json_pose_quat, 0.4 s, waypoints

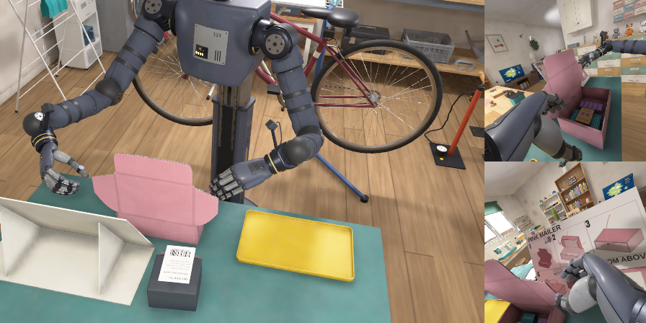R 692 -96 180, -15 89 -42, 99 17 0, 30, tips 15 25 124, 21 69 126, 4 69 125, -12 70 122, -27 72 109. L 499 259 163, -1 -53 -85, -83 47 -28, 85, tips 15 3 124, 21 -97 125, 4 -96 125, -13 -98 122, -27 -96 107. Base. Camera 1345 619 969, -74 -28 -62, -41 91 7
{"right": {"position": [0.692, -0.096, 0.180], "rotation": [0.410, -0.545, -0.644, -0.346], "gripper": 0.030, "thumb": [0.015, 0.025, 0.124], "index": [0.021, 0.069, 0.126], "middle": [0.004, 0.069, 0.125], "ring": [-0.012, 0.070, 0.122], "little": [-0.027, 0.072, 0.109]}, "left": {"position": [0.499, 0.259, 0.163], "rotation": [0.133, 0.454, -0.848, 0.239], "gripper": 0.085, "thumb": [0.015, 0.003, 0.124], "index": [0.021, -0.097, 0.125], "middle": [0.004, -0.096, 0.125], "ring": [-0.013, -0.098, 0.122], "little": [-0.027, -0.096, 0.107]}, "base": [0.000, 0.000, 0.000]}

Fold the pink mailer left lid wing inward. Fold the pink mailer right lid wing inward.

{"right": {"rotation": [0.410, -0.546, -0.644, -0.346], "gripper": 0.029}, "left": {"position": [0.514, 0.306, 0.175], "rotation": [0.216, 0.575, -0.714, 0.336], "middle": [0.004, -0.097, 0.125], "little": [-0.028, -0.098, 0.106]}}
